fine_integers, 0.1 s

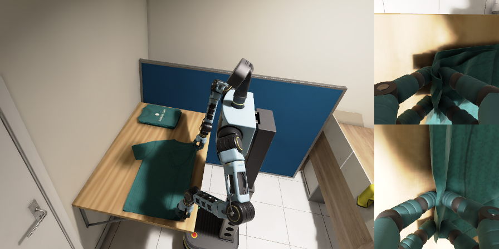R 235 -280 30, 21 0 -98, 98 0 21, 0, tips 18 -5 132, 19 11 132, -19 10 133, -19 -7 133. L 241 287 31, 21 -2 -98, 98 -1 21, 0, tips 19 8 131, 19 -8 132, -19 -9 132, -19 7 132. Base. Camera 179 992 1259, 9 -78 -62, -98 -18 8
23459,-27968,3020,21123,21147,2251,0,1823,-472,13235,1857,1142,13247,-1857,986,13264,-1857,-694,13293,24147,28732,3077,21167,20868,1989,0,1863,794,13083,1857,-826,13205,-1857,-865,13228,-1857,745,13219,0,0,0

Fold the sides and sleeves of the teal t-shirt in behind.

23203,-28049,2872,21160,21083,2281,0,1836,2863,10866,1857,-3420,9574,-1857,-3480,9485,-1857,3761,9325,23360,29787,2938,21182,21025,2133,0,1853,-2185,11095,1857,3577,9504,-1857,3560,9453,-1857,-3465,9534,-11,-8,-2
